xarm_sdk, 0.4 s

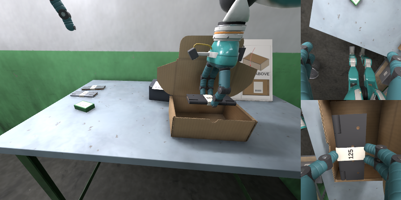R 450 -270 117, 0 1 -100, 94 -33 0, 43, tips 0 -31 145, 12 30 146, -12 30 146. L 540 150 299, 0 0 -100, 0 -100 0, 126, tips 0 75 145, 12 -74 147, -12 -74 147. Base. Camera 196 -23 268, 86 -22 -47, -25 -97 0
right.set_servo_cartesian([449.6, -269.5, 117.4, -179.8, -0.6, 70.8])
right.set_gripper_position(292)
right.move_thumb(0.0, -30.6, 144.6)
right.move_index(11.5, 29.9, 146.1)
right.move_middle(-11.5, 29.8, 145.9)
left.set_servo_cartesian([539.9, 149.8, 298.5, 179.8, 0.1, 0.1])
left.set_gripper_position(850)
left.move_thumb(0.0, 75.1, 145.4)
left.move_index(11.5, -74.0, 146.6)
left.move_middle(-11.5, -74.0, 146.6)
base.move(0.0, 0.0, 0.0)

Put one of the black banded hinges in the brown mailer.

right.set_servo_cartesian([470.5, -276.6, 64.5, -179.9, -0.6, 70.8])
right.set_gripper_position(192)
right.move_thumb(0.0, -1.1, 133.7)
right.move_index(11.5, 6.8, 139.7)
right.move_middle(-11.5, 7.7, 139.5)
left.set_servo_cartesian([539.9, 149.8, 298.1, 179.8, 0.1, 0.1])
